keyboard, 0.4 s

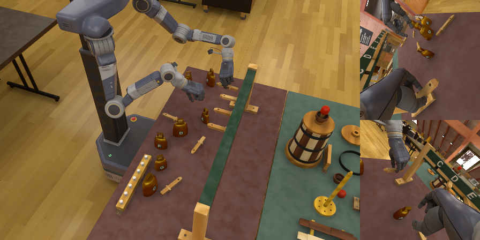R 89 1082 1104, 16 99 0, 99 -16 3, 18, tips 15 24 125, 15 70 126, 6 43 74, -10 41 66, -22 39 60. L 264 1142 1275, 29 95 -11, 37 0 93, 6, tips 15 -32 124, 16 -61 125, 7 -44 68, -10 -41 60, -21 -40 55. Base. Camera 1256, 0 75 66, 100 0 0

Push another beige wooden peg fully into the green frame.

R> d4 w14 L> a26 r66 s55 q1 x6 thumb 0 1 1 index 0 -1 1 ring -1 -1 -1
